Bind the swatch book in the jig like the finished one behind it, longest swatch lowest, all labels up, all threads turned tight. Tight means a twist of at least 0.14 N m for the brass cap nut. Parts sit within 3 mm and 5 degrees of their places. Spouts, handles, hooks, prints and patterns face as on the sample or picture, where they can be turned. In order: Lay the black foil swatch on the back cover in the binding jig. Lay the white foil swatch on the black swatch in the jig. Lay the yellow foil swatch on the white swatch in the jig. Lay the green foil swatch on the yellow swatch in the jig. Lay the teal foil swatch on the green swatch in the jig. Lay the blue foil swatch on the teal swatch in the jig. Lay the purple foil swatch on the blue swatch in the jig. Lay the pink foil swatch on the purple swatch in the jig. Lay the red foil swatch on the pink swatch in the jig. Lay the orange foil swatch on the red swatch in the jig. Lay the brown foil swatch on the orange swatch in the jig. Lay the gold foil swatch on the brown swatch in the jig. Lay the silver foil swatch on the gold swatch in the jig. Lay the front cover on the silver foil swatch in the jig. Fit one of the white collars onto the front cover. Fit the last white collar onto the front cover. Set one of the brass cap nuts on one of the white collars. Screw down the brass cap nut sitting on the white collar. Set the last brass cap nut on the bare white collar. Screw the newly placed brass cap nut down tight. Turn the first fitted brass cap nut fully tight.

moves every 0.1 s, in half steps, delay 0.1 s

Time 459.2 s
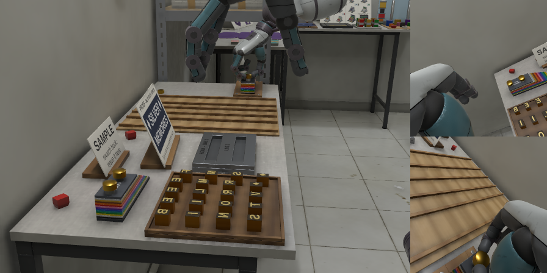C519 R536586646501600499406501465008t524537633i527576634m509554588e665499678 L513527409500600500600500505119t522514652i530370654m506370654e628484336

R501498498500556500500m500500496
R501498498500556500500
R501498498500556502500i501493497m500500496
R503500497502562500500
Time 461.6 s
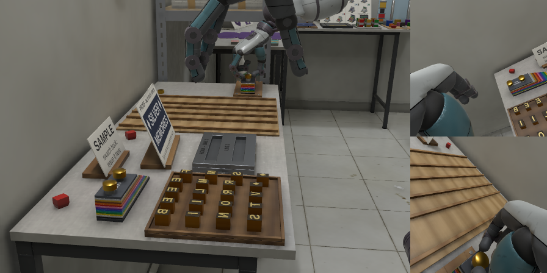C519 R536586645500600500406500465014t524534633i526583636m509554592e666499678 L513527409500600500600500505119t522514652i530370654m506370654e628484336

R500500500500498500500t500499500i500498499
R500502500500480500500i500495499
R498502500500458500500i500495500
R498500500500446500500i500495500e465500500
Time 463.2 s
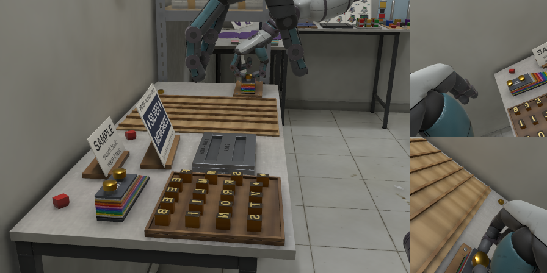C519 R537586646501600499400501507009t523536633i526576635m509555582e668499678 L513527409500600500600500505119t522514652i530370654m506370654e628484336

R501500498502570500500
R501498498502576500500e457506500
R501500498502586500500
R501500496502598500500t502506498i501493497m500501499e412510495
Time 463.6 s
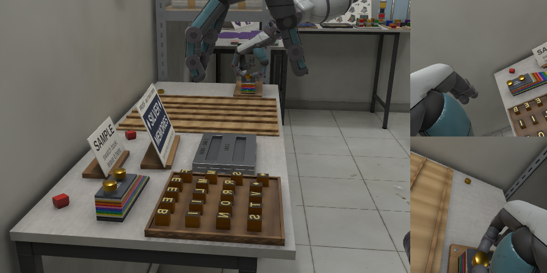C519 R537586646500600499417501556008t523537633i526576635m509555579e663500678 L513527409500600500600500505119t522514652i530370654m506370654e628484336

R501500496502564500500t501503499i501497499
R499498496504510499500t500499500i500499500m500500501
R500500500504458499500i500501500m500499501
R500500500502422500500t500499500
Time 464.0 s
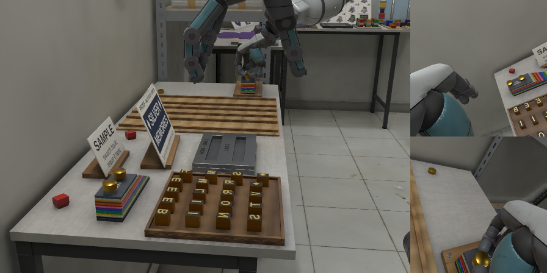C519 R537586646500600500437500578010t523536633i526577636m509555579e653501678 L513528409500600500600500505119t522514652i530370654m506370654e628484336

R499498502500410500500t500499500i500501499
R498498500500418502500t500498500i500501499
R496500501499428502500t500495500i499505499m500500502
R496500501499434502500t500498500m500499505
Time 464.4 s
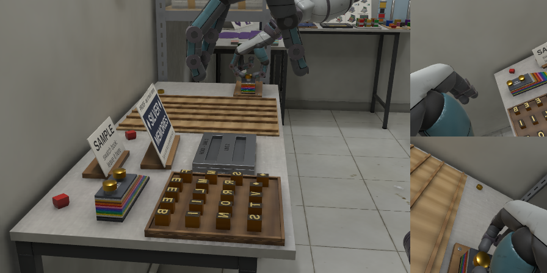C519 R537586645501600501404501529013t523534633i526579635m509555580e664499678 L513527409500600500600500505119t522514652i530370654m506370654e628484336

R497498503499438502500m500499506
R499498502500442502500t501502500i500500501m500500507
R499498502500446500500t501502500m500500507
R498500500498446500500t501501500m500501507
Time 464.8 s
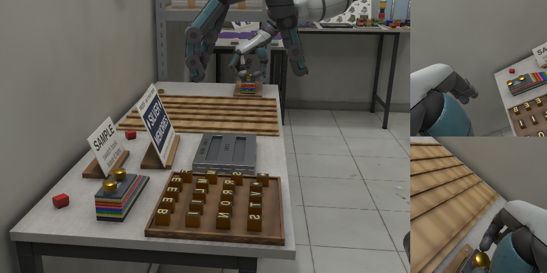C519 R536586646500600501401501485015t523533633i526583635m509554587e667499678 L513527409500600500600500505119t522514652i530370654m506370654e628484336

R496500499498444500500t500504500i500496500
R496500499500442500500i500495500
R498500499500442500500t500499500i501495500e463500501
R498500499500450500500i501495500
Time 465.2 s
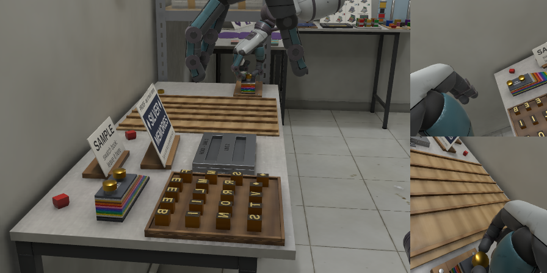C519 R536586645500600501416500446011t524535633i526579636m509555593e664500678 L513527409500600500600500505119t522514652i530370654m506370654e628484336

R496498499500480498500i501494500
R500500502500516498500t500503499i500498498m500500499
R502498501498540499500t501507498i501497497m500499496
R504498501498552500500t501509497i501495496
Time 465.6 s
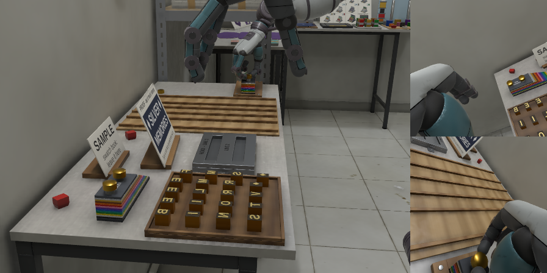C519 R536586645500600500419500441010t524534633i527575635m509555592e660499678 L513527409500600500600500505119t522514652i530370654m506370654e628484336

R502498500500554500500m500500496
R502498500500554500500t501508498i501492497m500500496
R501498498500556500500m500500496
R501498498500556502500m500500496
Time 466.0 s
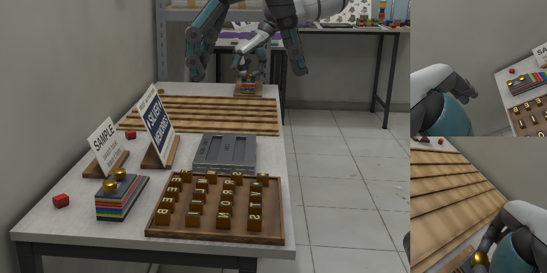C519 R536586646501600500403501477008t524536633i527576635m509554587e666499678 L513527409500600500600500505119t522514652i530370654m506370654e628484336

R501498498500556502500m500500496
R501500498500556500500
R501500498500562500500m500500496
R501500498500570500500
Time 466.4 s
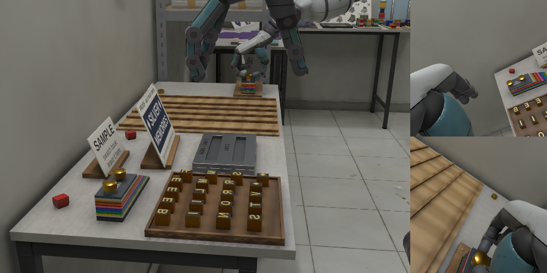C519 R537586646501600499402501518008t523536633i527576635m509554582e667499678 L513527409500600500600500505119t522514652i530370654m506370654e628485336

R503500497502576500500e457502500
R503500495502586500500m500502498
R501500496502596500500t502507498
R501500496501564498500t501503499i501497499m500501500
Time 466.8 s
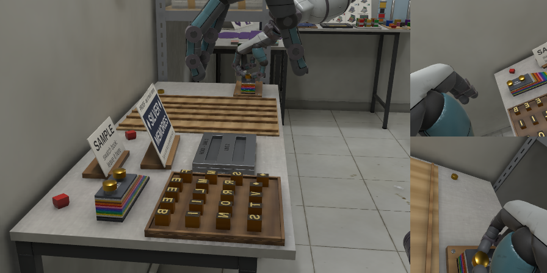C519 R537586646499600499428501570009t523536633i527576635m509555579e659500678 L513527409500600500600500505119t522514652i530370654m506370654e628484336

R499500496503510497500t500500499i500499500m500498501
R500500498504458499500t500499500i500501500
R500500500502422500500
R499498502500410500500t500498500i500500499
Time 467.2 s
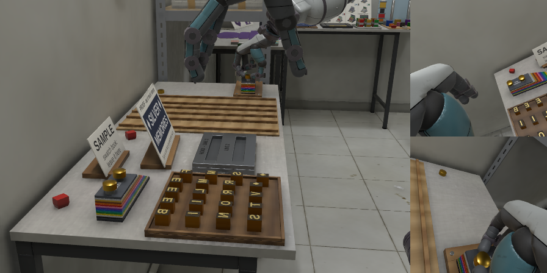C519 R537586645500600500427500568010t523536633i526578636m509554580e655501678 L513527409500600500600500505119t522514652i530370654m506370654e628484336

R499498502500418502500t500498500i500501499
R498500500500428502500t500495500i499505499m500500502
R498500500499434502500t500498500m500500505
R498498500499438502500t501500500m500500506
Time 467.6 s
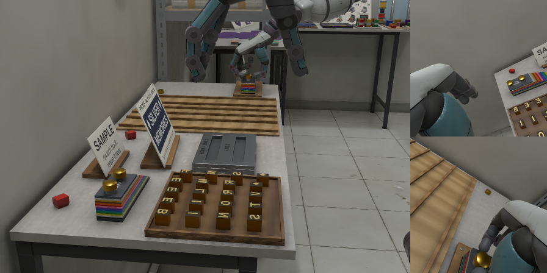C519 R537586645501600501401501517015t523532633i526581635m509554581e666499678 L513527409500600500600500505119t522514652i530370654m506370654e628484336

R499498502498442500500t501502500m500500507
R497500503500446500500t501502500m500500507
R496500501500448500500i500499500m500500506
R498500500498466500500m500501504
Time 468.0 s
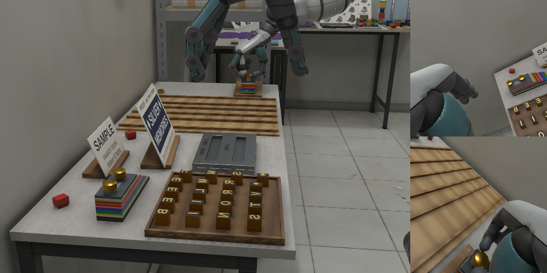C519 R536586646500600501403501475015t524533633i526583635m509554590e667499678 L513527409500600500600500505119t522514652i530370654m506370654e628484336

R498500500498486500500
hold
hold
R500500498500478500500t500499500i500499500
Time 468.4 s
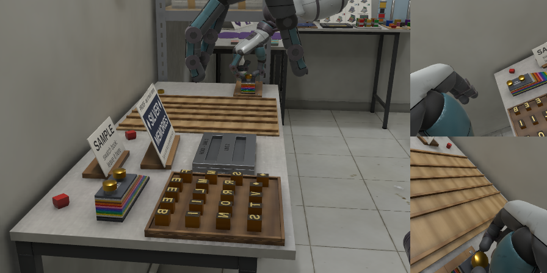C519 R536586646500600500406500465014t524534633i526582635m509555593e666499678 L513527409500600500600500505119t522514652i530370654m506370654e628484336

R500500498500454500500i500496500e476496502
R498500500500442500500i500496500
R496498501500448500500i500495500
R498500499500482500500i500495500
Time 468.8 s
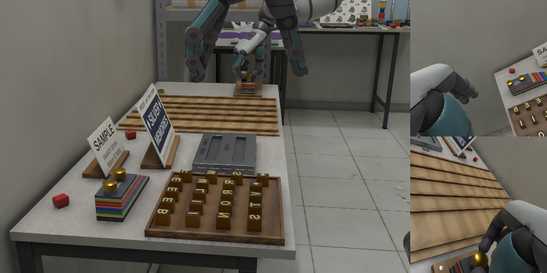C519 R536586645500600500422500437013t524533633i526579635m509555593e662499678 L513527409500600500600500505119t522514652i530370654m506370654e628484336

R500500500500520498500
R504500499500542498500i500498500
R504498501500552500500t501503499i501498499m500500499
R504500501500556500500t501507498i501495497m500500496
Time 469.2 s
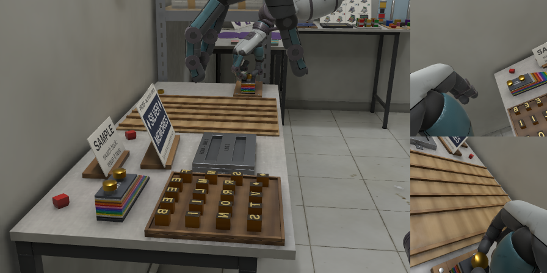C519 R536586645501600500414501450012t524532633i526576635m509555593e662499678 L513527409500600500600500505119t522514652i530370654m506370654e628484336

R502500500498556500500t501508497i501493496
R502500500499554502500m500500496
R502500500500554502500t501507498i502492497m500500496
R502500500500554500500m500500496
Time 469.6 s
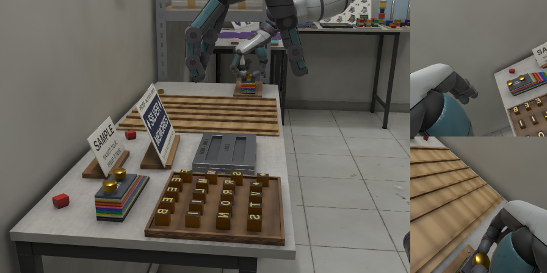C519 R536586645500600499401500488009t524536632i527576635m509555588e667498678 L513527409500600500600500505119t522514652i530370654m506370654e628484336

R502500500500556500500m500500496
R501500498500564500500i501491496m500500496
R503502497502570500500
R503502497501576498500m500500496e451504500
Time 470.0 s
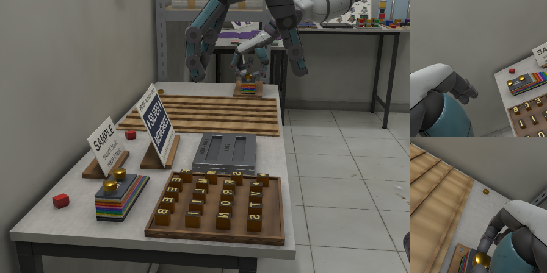C519 R537586646500600499405500532009t524536633i527576635m509555582e666499678 L513527409500600500600500505119t522514652i530370654m506370654e628484336

R503502497500588498500
R503502497500596498500t501505498i501492497m500501498
R501502498501558498500t500502499i500497499m500500501
R501502496503504497500t500499500i500500499m500500502
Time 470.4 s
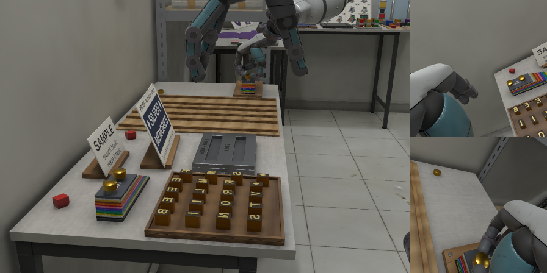C519 R537586645499600498441501581009t524536633i527576636m509555579e654501678 L513527409500600500600500505119t522514652i530370654m506370654e628484336

R501502498503452497500i500501500
R500500500502420500500t500499500
R500498502500412502500t500498500i500501500
R500500502500420502500t500497500i500502500
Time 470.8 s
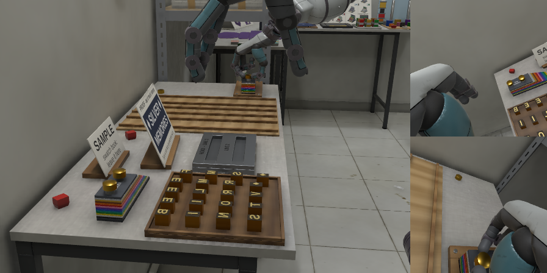C519 R537586645501600500416501554011t524535633i526578636m509555581e659500678 L513527409500600500600500505119t522514652i530370654m506370654e628484336

R499500502500428502500t500496500i500506499m500499503
R496500501498434500500t500499500m500499505
R497498503498438500500t500501500i499503499m500499506
R497498503499442502500t500502500i499500500m500500506
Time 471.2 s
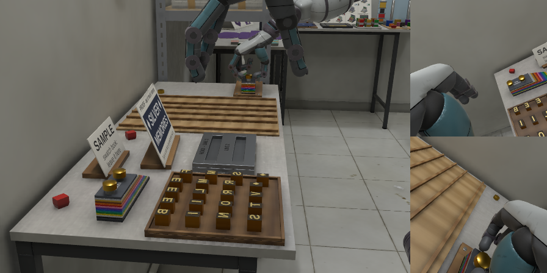C519 R537586645501600500400501505017t524532633i526584635m509554585e667499678 L513527409500600500600500505119t522514652i530370654m506370654e628484336

R499498502499444502500m500500505
R498500500500446500500t500501500i500499500m500501505
R496500499500444500500t500504500i500496500
R496500499500442500500i500495500e469498501
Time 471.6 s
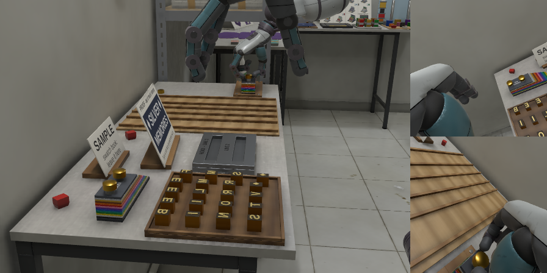C519 R536586645500600501407501464015t524533633i526583635m509554592e666499678 L513527409500600500600500505119t522514652i530370654m506370654e628484336

R498500500500442500500t500499500
R496498499498452500500i500495500
R498500499498484499500i500495500
R500500500500518498500i500495500
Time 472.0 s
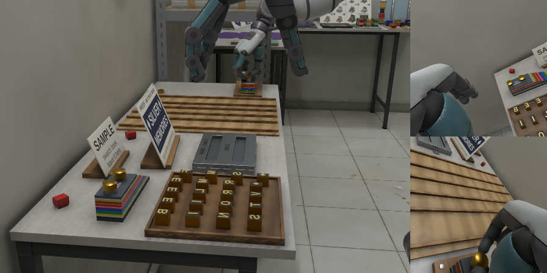C519 R536586645500600500425500433012t524533633i526577635m509555593e660499678 L513527409500600500600500505119t522514652i530370654m506370654e628484336

R502500501500542498500i500499500
R504500501500552500500t501504499i501498498m500500499
R504500501500554500500t501507498i501495497m500499496
R502500500498554500500t501509497i501493496
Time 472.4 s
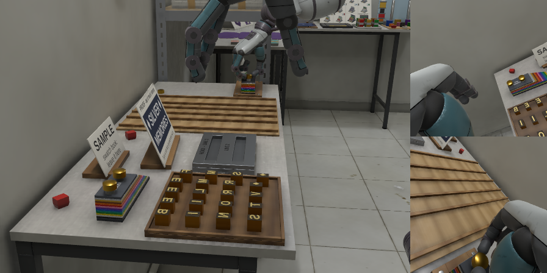C519 R536586645501600500409501459010t524534633i527575635m509555592e664499678 L513527409500600500600500505119t522514652i530370654m506370654e628484336

R502500500498556500500m500500496
R502500500500556500500t501508497i502491496m500500496
R502500500500554500500m500500496
R502500500500556500500m500500496
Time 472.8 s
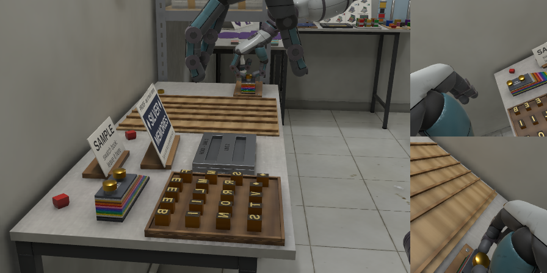C519 R536586646501600499400501498009t524536633i527576635m509554586e667498678 L513527409500600500600500505119t522514652i530370654m506370654e628484336

R503502497502562500500
R503502497502570500500m500500496
R501500498500572500500t501505498i501492497e457502500
R501500498502546500500t500502499i500497499m500500501
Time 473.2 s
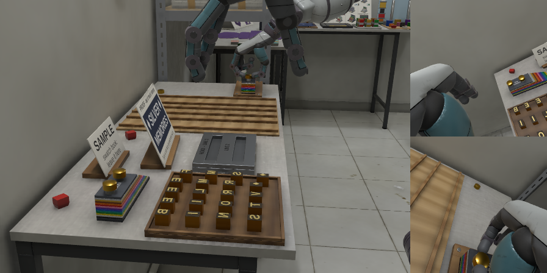C519 R537586646500600499410500544008t524536633i527576635m509554582e665499678 L513527409500600500600500505119t522514652i530370654m506370654e628484336

Rt500499500i500500499
R502502500i500501500
Rt500499500
Rt500498500i500501500
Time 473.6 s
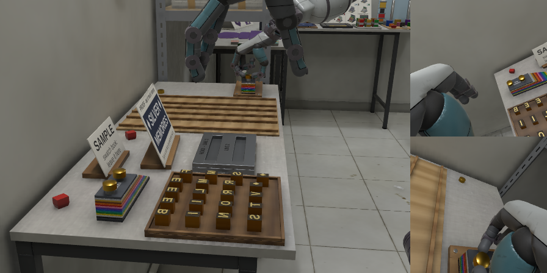C519 R537586646500600500417500556010t523535633i527578636m509554584e661499678 L513527409500600500600500505119t522514652i530370654m506370654e628484336

Rt501497500i500502499
Rt501495500i500504499
Rt500499500i500502500
R500488500t500498500i499505500m500500503
R500470500t500497500i499506500m500500506
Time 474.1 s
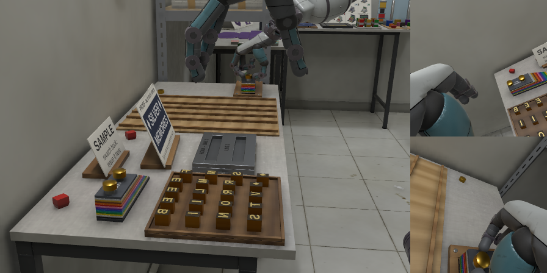C519 R537586646500600500417500556016t524531633i527581635m509554584e660499678 L513527409500600500600500505119t522514652i530370654m506370654e628484336

R484456502500504500500t500498500m500500507
R462452505498508500500i499503500m500500505
R431462511500514500500m500500503
R403478515500520498500e403498491
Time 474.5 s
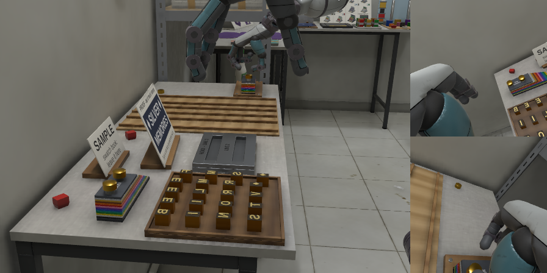C519 R533578646500600500418500558021t524529633i526587635m509554591e659498678 L513527409500600500600500505119t522514652i530370654m506370654e628484336

R389492517500522498500m500500501e385502483
R385496518500524500500e383502477
R387500517502524501500e384504471
R387498517502524501500e384502464
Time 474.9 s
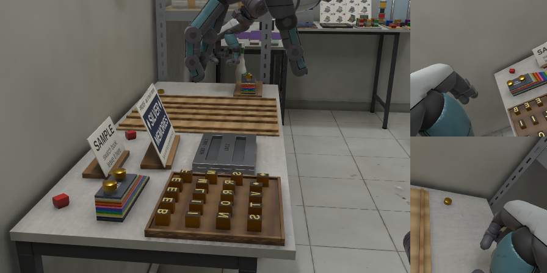C519 R512575650501600499429501570021t524529633i525587635m509554592e636499675 L513527409500600500600500505119t522514652i530370654m506370654e628484336

R387498517502524501500
R387500517502524501500
R387504517502524501500e390508445
R387510517502524501500e390508436
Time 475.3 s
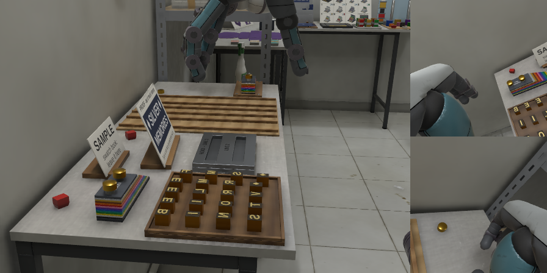C519 R488575653501600499442501581021t524529633i525587635m509554592e612500666 L513527409500600500600500505119t522514652i530370654m506370654e628485336

R399530514502520501500e399518434
R415558513502512501500e417532438
R445574511502506501500e441536453
R477580506e473536474
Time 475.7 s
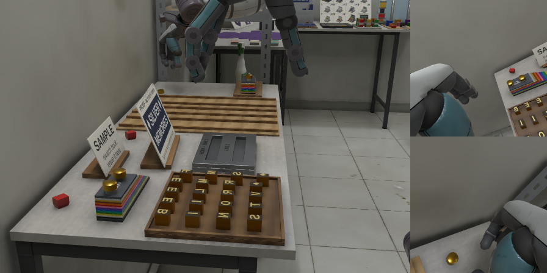C519 R466581656501600499454501589021t524529633i525587635m509554592e591503653 L513527409500600500600500505119t522514652i530370654m506370654e628484336

R497566503
R504546501
R502524500
hold
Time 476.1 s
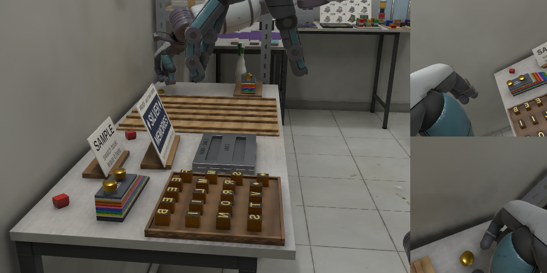C519 R464595657501600500455501589021t524529633i525587635m509554592e587510649 L513527409500600500600500505119t522514652i530370654m506370654e628484336

hold
hold
hold
R497502503
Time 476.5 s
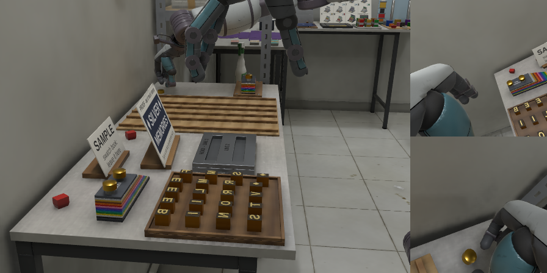C519 R464596657500600500454500589021t524529633i525587635m509554592e587510649 L513527409500600500600500505119t522514652i530370654m506370654e628484336

R493504504
R490506502
R490506502
R491506504
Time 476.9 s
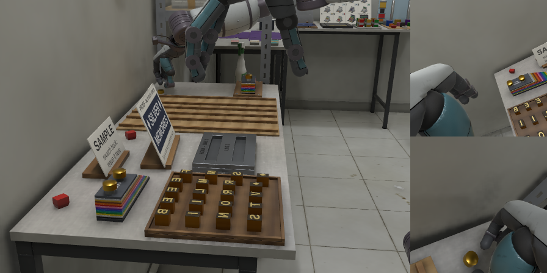C519 R462597658500600500454500589021t524529633i525587635m509554592e586511647 L513527409500600500600500505119t522514652i530370654m506370654e628484336

R491506504
R491506504
R493506504
R494508501
